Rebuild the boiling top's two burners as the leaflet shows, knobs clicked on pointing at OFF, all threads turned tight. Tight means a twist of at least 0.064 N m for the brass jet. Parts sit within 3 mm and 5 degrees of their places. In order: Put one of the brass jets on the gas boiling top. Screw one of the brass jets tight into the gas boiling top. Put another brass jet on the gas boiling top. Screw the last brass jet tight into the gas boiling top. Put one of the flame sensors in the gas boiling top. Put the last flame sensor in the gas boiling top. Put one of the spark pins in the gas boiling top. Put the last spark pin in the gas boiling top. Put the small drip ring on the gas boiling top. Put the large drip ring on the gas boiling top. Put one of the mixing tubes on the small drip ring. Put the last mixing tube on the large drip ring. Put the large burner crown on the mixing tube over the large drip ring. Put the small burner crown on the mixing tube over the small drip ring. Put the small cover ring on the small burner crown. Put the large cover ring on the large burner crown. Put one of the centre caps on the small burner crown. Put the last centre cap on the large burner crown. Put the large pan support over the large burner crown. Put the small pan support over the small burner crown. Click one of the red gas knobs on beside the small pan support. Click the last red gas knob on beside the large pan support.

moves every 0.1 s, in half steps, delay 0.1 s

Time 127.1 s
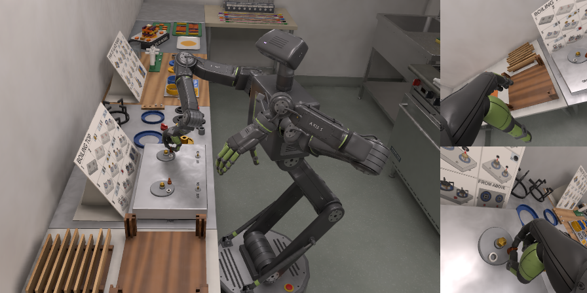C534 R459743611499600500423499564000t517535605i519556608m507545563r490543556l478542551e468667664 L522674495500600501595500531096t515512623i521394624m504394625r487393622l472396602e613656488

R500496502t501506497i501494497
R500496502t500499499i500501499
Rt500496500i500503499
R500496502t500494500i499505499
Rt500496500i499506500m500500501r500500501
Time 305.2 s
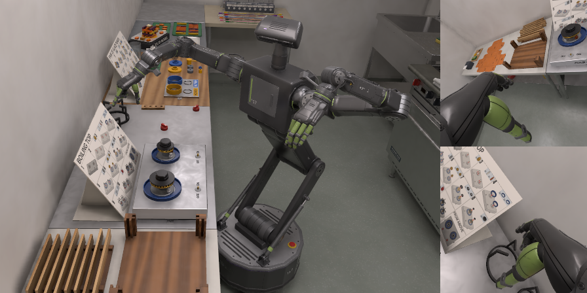C534 R404709651487598489422482440071t515488623i515605624m506543574r490540566l479539560e462675739 L575674539500600500572500569096t515512623i521394624m504394625r487393622l472396602e662657568

B496461517
B496467515
B497473513
B497479510
B498484507
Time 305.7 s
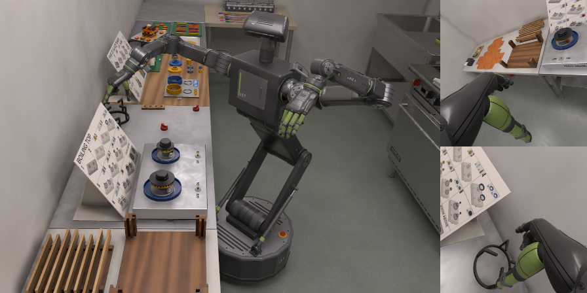C534 R394709655487598488426482435071t515488623i515605624m506543574r490540566l479539560e446675748 L571674554500600500568500573096t515512623i521394624m504394625r487393622l472396602e655657590

B499490504
hold
hold
hold
hold
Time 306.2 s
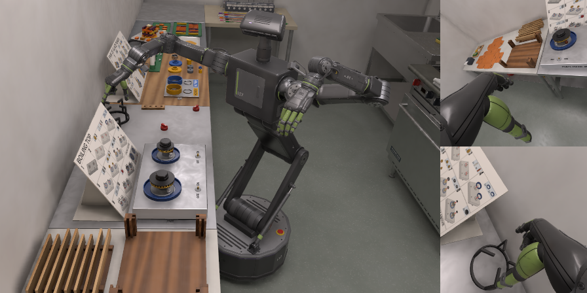C534 R392709656487598488426482435071t515488623i515605624m506543574r490540566l479539560e442675750 L570674556500600501567500574096t515512623i521394624m504394625r487393622l472396602e653657595

hold
hold
hold
hold
hold
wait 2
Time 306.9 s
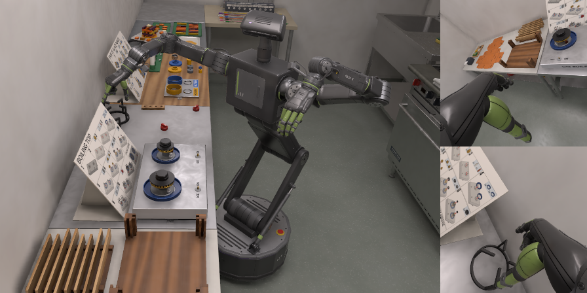C534 R392709656487598488426482435071t515488623i515605624m506543574r490540566l479539560e442675750 L570674556500600501567500574096t515512623i521394624m504394625r487393622l472396602e653657595

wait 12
R498508504t500515502i500486502
R497520508500498500500t500517502i500484502
R494532515498496502500t500514501i500486501
R492538517496494502500t500501500i500501500
R490548521496492502500t500504500i500496500m500500499r500500499l500500499
R489554525496492504500i500498499m500501500r500500501l501500500
